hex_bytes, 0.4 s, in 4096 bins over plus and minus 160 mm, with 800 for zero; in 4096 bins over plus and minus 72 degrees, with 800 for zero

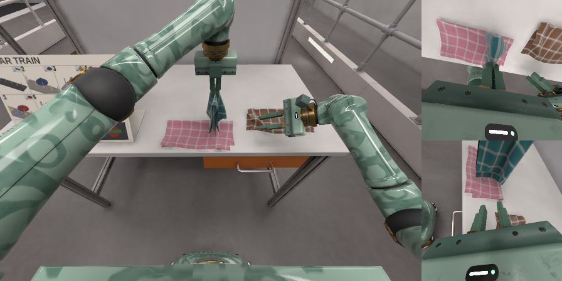R 179 380 376, -78 54 32, 0 -51 86, 24. L 14 298 428, 1 100 0, 100 -1 -1, 3. Base. Head 0 52. Camera 1331, 0 79 62, 100 0 0

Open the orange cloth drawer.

8305B175679273A799BE1800800800800800800F38800800800800800
